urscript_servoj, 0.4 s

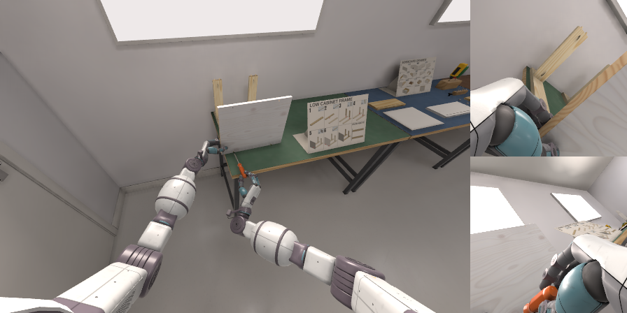R joints 34 19 -72 74 98 79 3, 681 -27 813, 94 33 -2, 30 -82 48, 12, tips 21 42 153, 34 77 154, 9 74 153. L joints 32 11 -14 69 76 -19 19, 862 97 861, 44 -87 -24, -89 -45 0, 12, tips 22 -43 152, 34 -74 155, 10 -75 154. Torso joints 554. Base. Head 2 46. Camera 128 3 1536, 69 3 -72, 4 -100 0
servoj([0.5879, 0.3321, -1.2528, 1.2882, 1.7185, 1.3871, 0.0587]) # right
rq_move(228) # right
set_thumb([0.021, 0.042, 0.153]) # right
set_index([0.034, 0.077, 0.154]) # right
set_middle([0.009, 0.074, 0.153]) # right
servoj([0.5561, 0.1982, -0.2438, 1.2043, 1.3289, -0.3278, 0.3290]) # left
rq_move(229) # left
set_thumb([0.022, -0.043, 0.152]) # left
set_index([0.034, -0.074, 0.155]) # left
set_middle([0.010, -0.075, 0.154]) # left
set_torso([0.554])
set_base([0.000, 0.000, 0.0000])
set_head([0.0365, 0.8016])

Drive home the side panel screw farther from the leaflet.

servoj([0.5083, 0.3137, -1.0924, 1.4763, 2.0755, 1.2722, 0.2731]) # right
rq_move(255) # right
set_thumb([0.032, 0.070, 0.142]) # right
set_index([0.030, 0.057, 0.147]) # right
set_middle([0.008, 0.063, 0.148]) # right
servoj([0.5525, 0.1973, -0.2447, 1.2088, 1.3228, -0.3287, 0.3358]) # left
rq_move(254) # left
set_thumb([0.026, -0.067, 0.143]) # left
set_index([0.031, -0.058, 0.148]) # left
set_middle([0.008, -0.061, 0.148]) # left
